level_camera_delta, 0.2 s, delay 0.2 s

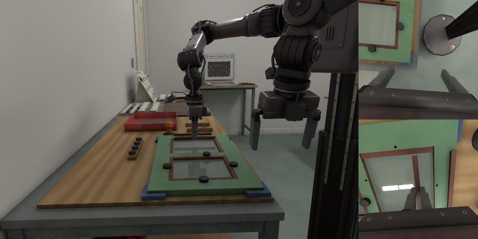R 54 273 891, 0 100 0, -2 0 100, 10. L 229 187 529, 0 98 20, 100 0 2, 110. Camera 330, 0 23 97, 100 2 0

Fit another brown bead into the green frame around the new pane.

R509502422500500500490 L500500499500500500500
